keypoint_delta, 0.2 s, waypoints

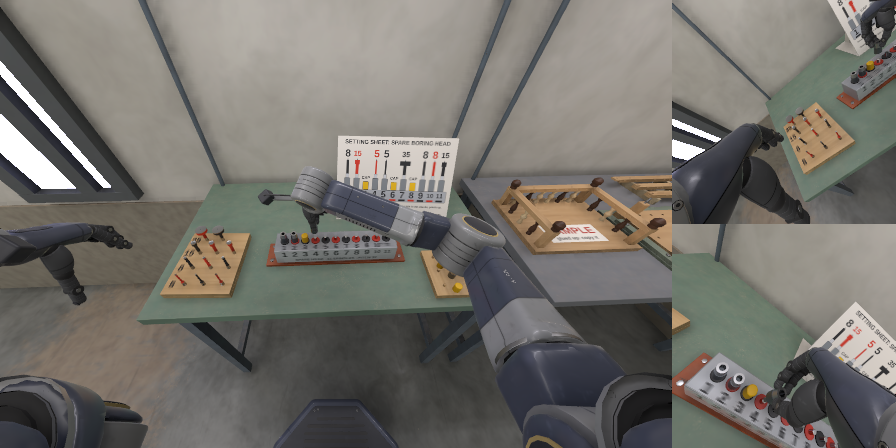R -65 467 456, 0 100 0, -5 0 100, 9, tips 14 32 124, 24 56 125, 6 56 125, -10 43 56, -22 42 51. L -438 361 233, 0 100 0, 0 0 -100, 96, tips 15 12 123, 21 -106 124, 4 -106 125, -13 -107 122, -28 -104 102. Base. Head 0 46. Camera 615, 0 72 70, 100 0 0

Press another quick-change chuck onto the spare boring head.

R501500500499500509499500491t500512497i498493497m500494497r500500500l500500500 L500500500500500500500500500 B500500500
